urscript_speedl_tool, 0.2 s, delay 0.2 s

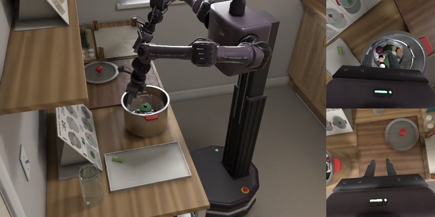R -144 1018 1717, -52 84 -11, -21 0 98, 31. L -141 1076 1351, -24 97 9, 40 1 92, 43. Base. Camera 1263, 0 64 77, 100 -1 0

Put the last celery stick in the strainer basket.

speedl(in_tool([0.001, -0.001, 0.001, 0.00, 0.00, 0.00]), a=5) # right
rq_move(184) # right
speedl(in_tool([-0.035, -0.241, -0.008, 0.03, 0.11, -0.07]), a=5) # left
rq_move(155) # left
set_base([0.000, 0.000, 0.00])
